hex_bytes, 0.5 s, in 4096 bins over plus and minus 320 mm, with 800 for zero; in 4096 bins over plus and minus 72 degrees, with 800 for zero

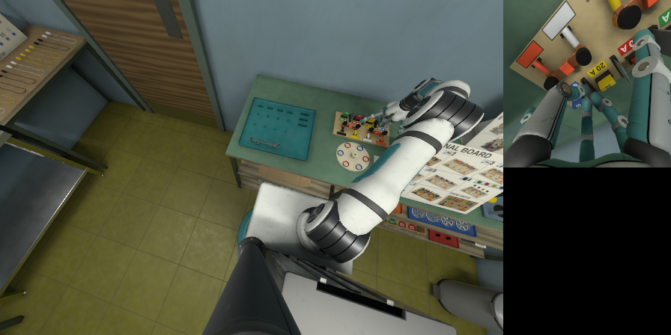R 694 749 553, 3 99 15, 34 -15 93, 8, tips 0 -11 146, 97 -31 141, 8 10 147, -7 10 147, -97 -31 140. Base. Camera 818, 0 93 36, 100 0 0

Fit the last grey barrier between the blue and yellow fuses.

7FC7E382B800800800FFF800800800800800800800800800800800800800800800800800800
